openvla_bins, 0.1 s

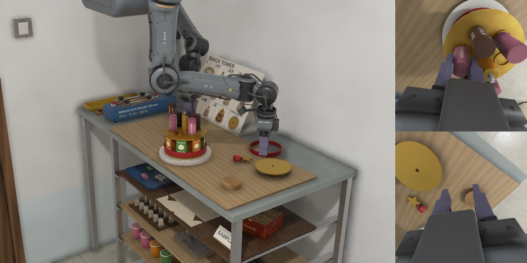R 234 62 1900, -1 92 38, -22 37 -90, 42. L -30 -70 2179, 0 93 38, -41 35 -85, 29. Base. Camera 935, 1 -92 -38

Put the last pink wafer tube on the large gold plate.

128 128 128 128 128 128 113 128 129 128 128 128 128 120 128 128 128
